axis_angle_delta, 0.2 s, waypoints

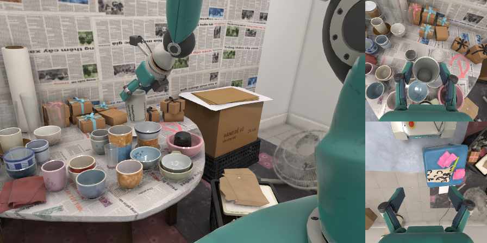R 439 10 666, 0 0 -100, 0 100 0, 96. L 156 789 595, -12 72 -68, 97 23 6, 61. Camera -156 153 803, 56 73 -38, 80 -59 5

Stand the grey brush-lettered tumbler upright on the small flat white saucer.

right position: 0.0 0.0 0.0
left position: 0.2 0.5 0.0; rotation: 0.83 0.55 0.04 0.4; gripper: 5.1
